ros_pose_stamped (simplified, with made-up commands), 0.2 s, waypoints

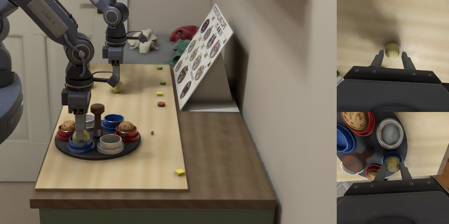R 389 -226 72, 0 0 -100, -1 -100 0, 39. L 464 221 56, 0 0 -100, -1 -100 0, 51. Base. Camera 532 -1518 682, 6 92 -39, 100 -5 3
right_pose: {position: {x: 0.3886, y: -0.2259, z: 0.0723}, orientation: {x: -1.000, y: 0.004, z: 0.002, w: 0.000}}
right_gripper: {position: 0.0389}
left_pose: {position: {x: 0.4638, y: 0.2207, z: 0.0556}, orientation: {x: -1.000, y: 0.004, z: 0.001, w: 0.001}}
left_gripper: {position: 0.0512}
base: {forward: 0.0000, left: 0.0000, turn_left: 0.000}

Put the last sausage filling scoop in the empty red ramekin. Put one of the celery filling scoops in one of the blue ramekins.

right_pose: {position: {x: 0.3866, y: -0.2258, z: 0.0663}, orientation: {x: -1.000, y: 0.004, z: -0.001, w: 0.001}}
right_gripper: {position: 0.0373}
left_pose: {position: {x: 0.4638, y: 0.2207, z: 0.0496}, orientation: {x: -1.000, y: 0.005, z: 0.001, w: 0.001}}
base: {forward: -0.0001, left: 0.0001, turn_left: 0.001}
